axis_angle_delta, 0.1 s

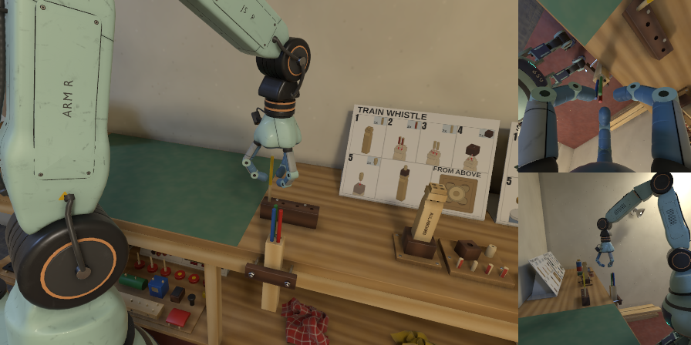R 343 -91 200, 0 0 -100, 53 -85 0, 28, tips 0 -23 132, 19 11 132, -19 11 132. Camera -173 -370 525, 75 47 -46, 54 -84 4

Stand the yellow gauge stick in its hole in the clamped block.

position: 3.8 2.3 1.3; rotation: 0.97 0.07 -0.24 0.2; gripper: 2.8; thumb: 0.0 0.0 0.0; index: 0.0 0.0 0.0; middle: 0.0 0.0 0.0
